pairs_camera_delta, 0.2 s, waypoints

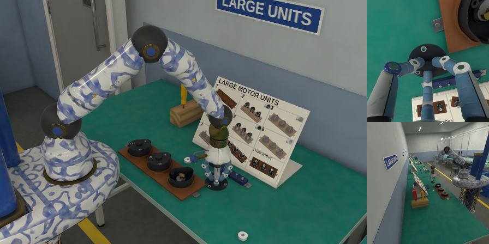R 113 197 1235, 0 86 52, 9 -51 85, 17, tips 0 -16 146, 14 9 146, -15 9 146. Base. Camera 871, 1 -86 -51

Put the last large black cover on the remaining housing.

position x=-44 y=-20 z=+11 rotation rx=-0.2 ry=+16.0 rz=+10.2 grip=-15 thumb thumb_x=+0 thumb_y=+11 thumb_z=-5 index index_x=-14 index_y=-8 index_z=-8 middle middle_x=+13 middle_y=-7 middle_z=-6 | base forward=+0 left=+0 turn_left=+0.0
